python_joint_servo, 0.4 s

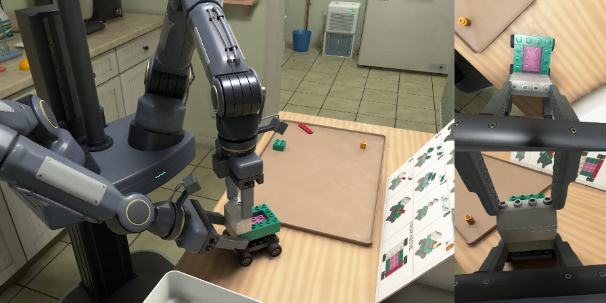R joints 26 51 33 109 64 15 -140, 512 -14 57, 34 80 -49, 92 -40 0, 63. L joints -37 49 -15 75 -8 66 96, 517 -2 127, 1 2 -100, 92 -39 1, 56. Torso joints 522. Base. Camera 936 -464 609, -60 62 -51, 72 69 -1
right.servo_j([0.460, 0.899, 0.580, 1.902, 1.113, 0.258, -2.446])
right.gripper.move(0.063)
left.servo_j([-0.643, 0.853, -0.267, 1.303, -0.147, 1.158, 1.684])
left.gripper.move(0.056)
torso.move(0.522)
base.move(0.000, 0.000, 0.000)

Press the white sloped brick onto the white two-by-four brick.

right.servo_j([0.458, 0.900, 0.577, 1.903, 1.111, 0.256, -2.446])
right.gripper.move(0.053)
left.servo_j([-0.647, 0.855, -0.270, 1.297, -0.148, 1.173, 1.687])
left.gripper.move(0.071)
